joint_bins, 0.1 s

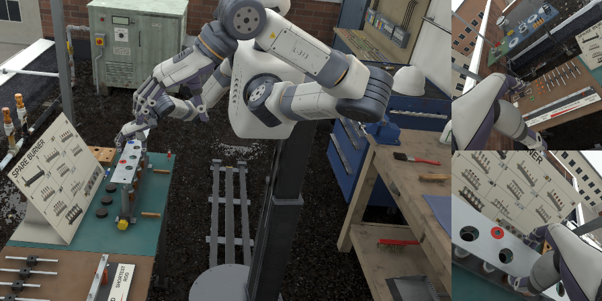R joints 25 19 -48 120 0 -101 57, 473 -73 1036, 1 0 -100, 99 -13 1, 62, tips 15 7 124, 24 85 125, 6 85 125, -10 43 56, -22 42 51. L joints 40 125 -14 94 125 -79 -5, 348 534 1495, 0 0 -100, -100 0 0, 96, tips 15 12 123, 21 -106 124, 4 -106 125, -13 -107 122, -28 -104 102. Torso joints 880. Base. Camera 371 1211 1832, -16 -84 -52, -99 13 10

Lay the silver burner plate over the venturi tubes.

127 128 128 127 127 129 128 125 128 128 128 128 128 128 128 128 128 128 128 128 128 128 128 128 128 128 128 128 128 128 255 128 128 128 128 128 128 128 128 128 128 128 128 128 128 128 128 128 128 128
